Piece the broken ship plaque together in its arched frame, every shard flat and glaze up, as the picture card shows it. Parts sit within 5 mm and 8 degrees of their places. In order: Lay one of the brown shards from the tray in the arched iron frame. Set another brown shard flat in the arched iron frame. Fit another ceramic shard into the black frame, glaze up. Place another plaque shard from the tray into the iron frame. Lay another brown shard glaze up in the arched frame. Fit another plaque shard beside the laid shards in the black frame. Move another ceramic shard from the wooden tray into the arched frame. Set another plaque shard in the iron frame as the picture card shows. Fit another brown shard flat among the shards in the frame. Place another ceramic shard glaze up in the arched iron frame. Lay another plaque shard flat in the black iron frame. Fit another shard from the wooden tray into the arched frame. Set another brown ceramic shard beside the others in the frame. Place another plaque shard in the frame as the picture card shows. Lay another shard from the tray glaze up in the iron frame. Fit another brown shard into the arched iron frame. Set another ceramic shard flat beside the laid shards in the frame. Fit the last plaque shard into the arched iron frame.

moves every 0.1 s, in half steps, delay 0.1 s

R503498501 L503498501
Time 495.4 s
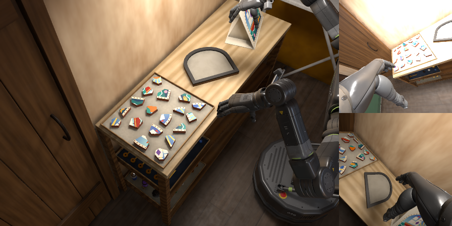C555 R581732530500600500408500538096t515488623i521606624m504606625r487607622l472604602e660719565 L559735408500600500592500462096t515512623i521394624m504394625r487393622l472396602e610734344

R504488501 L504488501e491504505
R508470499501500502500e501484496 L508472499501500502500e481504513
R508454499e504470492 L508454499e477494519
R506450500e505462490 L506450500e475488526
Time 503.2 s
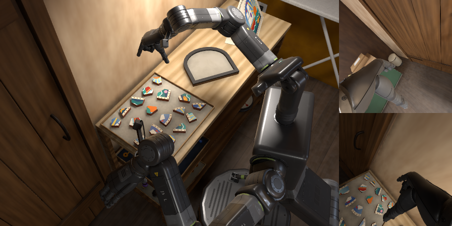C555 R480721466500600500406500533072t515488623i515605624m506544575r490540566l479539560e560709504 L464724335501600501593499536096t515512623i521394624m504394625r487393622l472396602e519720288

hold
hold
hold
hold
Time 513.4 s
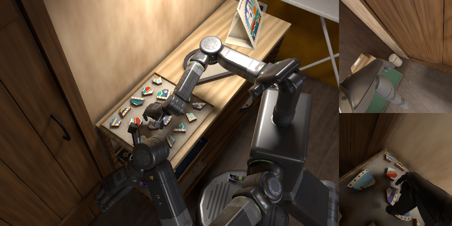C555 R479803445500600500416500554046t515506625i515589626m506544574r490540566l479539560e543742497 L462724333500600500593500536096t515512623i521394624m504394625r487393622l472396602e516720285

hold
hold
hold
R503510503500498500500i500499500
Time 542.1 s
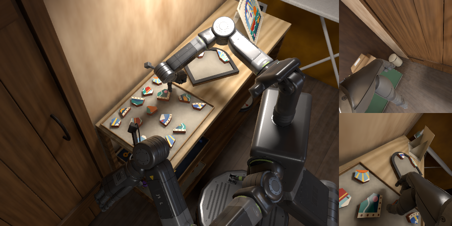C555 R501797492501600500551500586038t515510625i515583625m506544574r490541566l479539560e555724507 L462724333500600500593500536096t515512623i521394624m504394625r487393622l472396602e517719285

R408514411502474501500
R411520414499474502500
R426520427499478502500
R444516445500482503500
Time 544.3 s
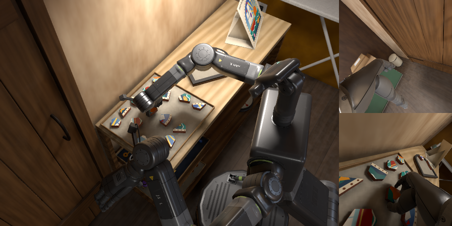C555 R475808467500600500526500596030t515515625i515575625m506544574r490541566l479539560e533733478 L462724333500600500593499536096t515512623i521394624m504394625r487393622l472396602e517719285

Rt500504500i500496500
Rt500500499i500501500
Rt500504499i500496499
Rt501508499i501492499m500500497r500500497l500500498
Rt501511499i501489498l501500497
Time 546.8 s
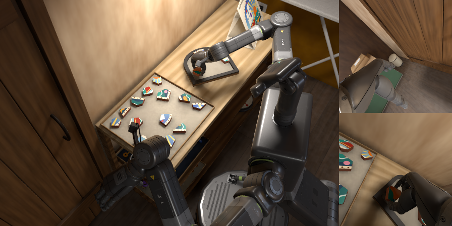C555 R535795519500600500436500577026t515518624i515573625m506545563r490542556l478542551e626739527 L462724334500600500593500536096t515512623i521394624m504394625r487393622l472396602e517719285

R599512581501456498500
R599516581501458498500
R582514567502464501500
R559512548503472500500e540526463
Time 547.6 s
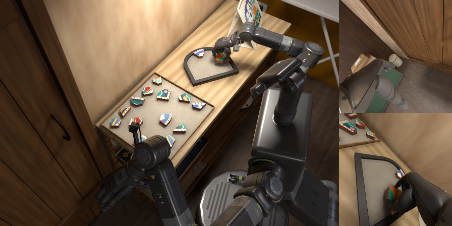C555 R564799544500600500409500542026t515518624i515573625m506545563r490542556l478542551e659762508 L462723334500600500593500536096t515512623i521394624m504394625r487393622l472396602e517719285

hold
R500498500500498500500
hold
hold
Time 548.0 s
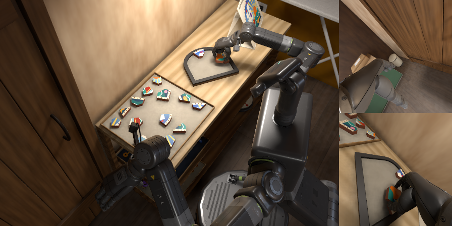C555 R564799543500600500409500541026t515518624i515573625m506545563r490542556l478542551e659762508 L462724334500600500593500536096t515512623i521394624m504394625r487393622l472396602e517719285

R498508499t501510499i501490498r500501500
R497518497500500503500t501508500i501492499
R497522500t501506499i501493499
R500520500t501505499i501495499m500500502r500500501l501500501
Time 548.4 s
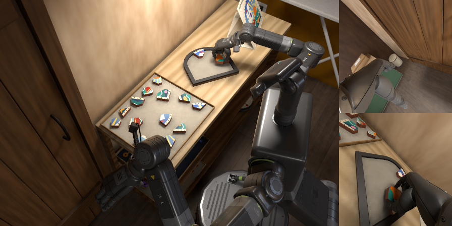C555 R564801543499600500409499541026t515518624i515573625m506545563r490543556l478542551e659762508 L462724334500600500593500536096t515512623i521394624m504394625r487393622l472396602e517719285

R500514500i500495499r500499502l501499502
R503508500t500504500m500499503r500499503
R503504500i500496500m500499503l500499502
R503502500t500504500m500499503r500500502l500500502
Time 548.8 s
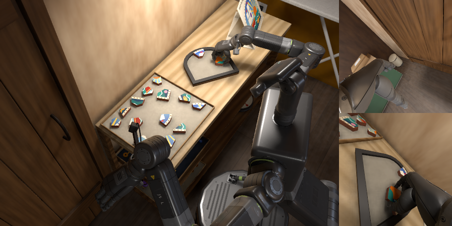C555 R564805544498600500409499541027t516517624i515573625m506545565r490542558l479541553e660762507 L462724334500600500593500536096t515512623i521394624m504394625r487393622l472396602e517719285

R500500500r500500502
Ri500496499m500500502l501500502
Rt500503499
Rr500499501
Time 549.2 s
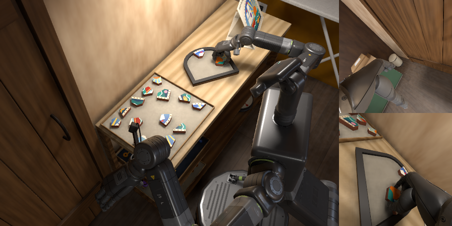C555 R564805544498600500409499541026t515517625i515573626m506544568r490542561l478541555e660762507 L462724334500600500593500536096t515512623i521394624m504394625r487393622l472396602e517719285

Rm500500501
R500498500i501497500
R498498499
R497500497
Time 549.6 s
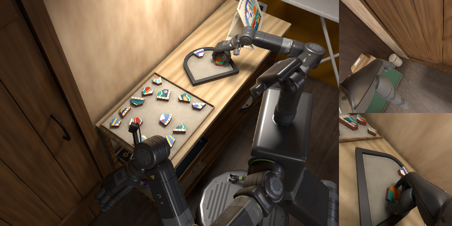C555 R564805544498600500409499541027t515517624i515573625m506544569r490541562l479540556e660762507 L462724334500600500593500536096t515512623i521394624m504394625r487393622l472396602e517719285

hold
R498498499
hold
hold
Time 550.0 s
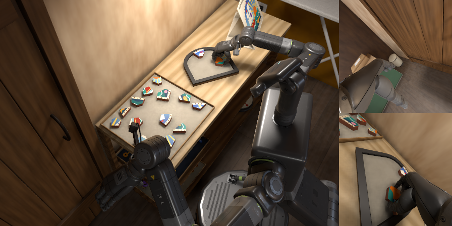C555 R564806544498600500409499541027t515517624i515573626m506544570r490541562l479540556e660762507 L462724334500600500593500536096t515512623i521394624m504394625r487393622l472396602e517719285

Rt500502500i500498500
R500496500t499500500i499500500
R500494500t500499500i500501500
R498488499500498500500t500498500i500502500
R497476497t500497500i500502500e496506502
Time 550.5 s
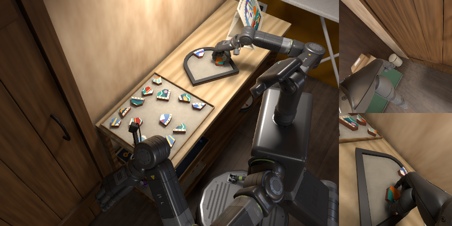C555 R564805544498600500409499541028t515516624i515575626m506544570r490541562l479540556e660762507 L462724334500600500593500536096t515512623i521394624m504394625r487393622l472396602e517719285

R495464493500494500500t500497500i500503500
R484462481500482500500t500492500i500509500m500500502r500500502l500500502
R470468467500464500500t500494500i500509500m500500503
R451480443500440500500t500496500m500500504r500499503e470484529
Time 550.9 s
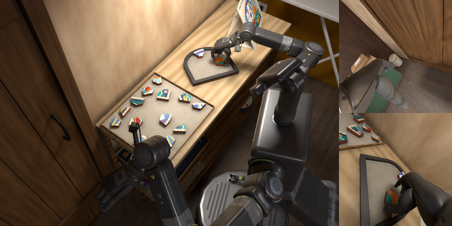C555 R562798541498600500405498531037t515510624i515581626m506543571r490541563l479540557e659762508 L462724334500600500593500536096t515512623i521394624m504394625r487393622l472396602e517719285

R436492424501420498500r500500502l500500501e450472544
R426498414501408498500r500500502e433460554
R425498410500404500500l500499501e415438559
R422498407500402500500e397422559
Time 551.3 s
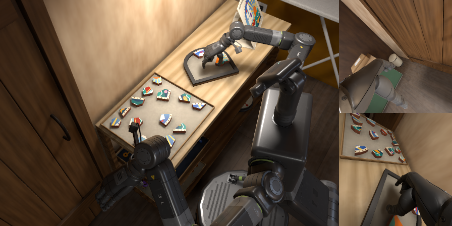C555 R549797525500600500404500473041t515508624i515585626m506544574r490540565l478540558e649756517 L462724334500600500593500536096t515512623i521394624m504394625r487393622l472396602e517719285

R423498408500404500500
R424498407498404499500l501500501
R423500405498402499500e339436526 Le501500498
R421500404499402502500e330454508
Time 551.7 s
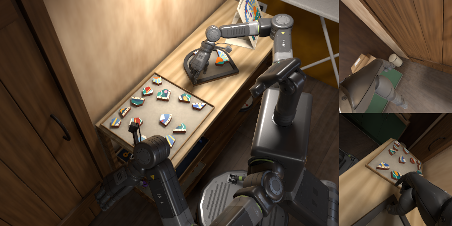C555 R533796505501600500445500416041t515508624i515585626m506544574r490540566l479539559e623738528 L462724334500600500593500536096t515512623i521394624m504394625r487393622l472396602e517719285

R423500405499402502500e326470489
R426496408500402503500e327476469
R426498405499402502500e324486448
R424502407500404500500e331496427
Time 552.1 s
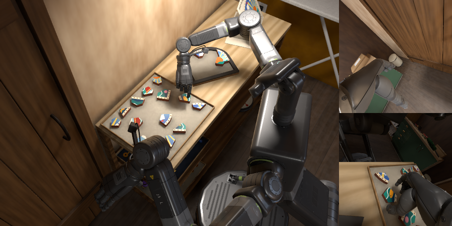C555 R516796485500600500515500401041t515508624i515585626m506544574r490541566l479539560e586731525 L462724334500600500593500536096t515512623i521394624m504394625r487393622l472396602e517719285

R424508407502402501500e339508408
R427514407500404503500e349516390
R430520412502408501500e371518377
R443520425502422501500e397522383
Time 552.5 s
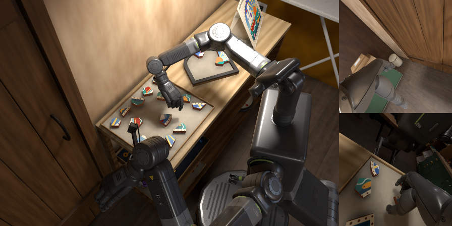C555 R501799465500600500576499435041t515508624i515585626m506544574r490541566l479539560e552732506 L462724333500600500593500536096t515512623i521394624m504394625r487393622l472396602e517719285

R457516442500440503500e430520406
R474510465499462502500
R489504485500482500500
R497500497502494501500
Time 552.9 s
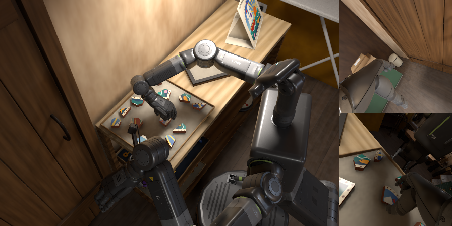C555 R492802454501600500595499469041t515508624i515585626m506544574r490541566l479539560e536736486 L462724333500600500593499536096t515512623i521394624m504394625r487393622l472396602e517719285

hold
hold
hold
hold
